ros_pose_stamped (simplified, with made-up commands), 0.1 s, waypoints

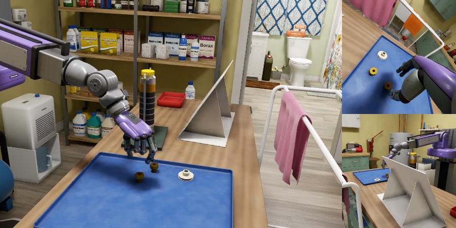R 689 -92 90, 0 0 -100, 97 -22 0, 48, tips 14 16 123, 23 81 123, 7 77 124, -10 33 86, -18 33 74. Base. Camera 908 -838 503, -17 92 -34, 98 19 5
pose: {position: {x: 0.6893, y: -0.0921, z: 0.0904}, orientation: {x: -0.782, y: -0.623, z: 0.000, w: 0.002}}
gripper: {position: 0.0481}
thumb: {thumb_x: 0.0144, thumb_y: 0.0161, thumb_z: 0.1233}
index: {index_x: 0.0231, index_y: 0.0812, index_z: 0.1234}
middle: {middle_x: 0.0066, middle_y: 0.0773, middle_z: 0.1240}
ring: {ring_x: -0.0102, ring_y: 0.0331, ring_z: 0.0864}
little: {little_x: -0.0184, little_y: 0.0325, little_z: 0.0736}
base: {forward: 0.0000, left: 0.0000, turn_left: 0.000}

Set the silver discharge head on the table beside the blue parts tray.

gripper: {position: 0.0931}
thumb: {thumb_x: 0.0154, thumb_y: -0.0099, thumb_z: 0.1223}
index: {index_x: 0.0211, index_y: 0.1032, index_z: 0.1194}
middle: {middle_x: 0.0036, middle_y: 0.1043, middle_z: 0.1230}
ring: {ring_x: -0.0122, ring_y: 0.0941, ring_z: 0.1224}
little: {little_x: -0.0274, little_y: 0.0835, little_z: 0.1056}
base: {forward: -0.0004, left: -0.0007, turn_left: 0.000}
